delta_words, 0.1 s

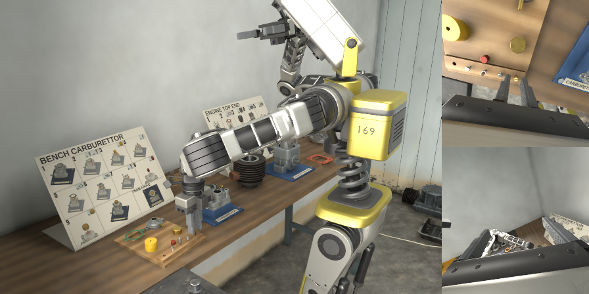R 96 60 1217, -80 7 -60, -59 15 80, 110. L -91 615 1042, 0 100 0, 61 0 79, 22. Base. Camera 1482, -1 33 95, 100 2 0

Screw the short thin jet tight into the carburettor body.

L down 6 tipaway 0 B500500500
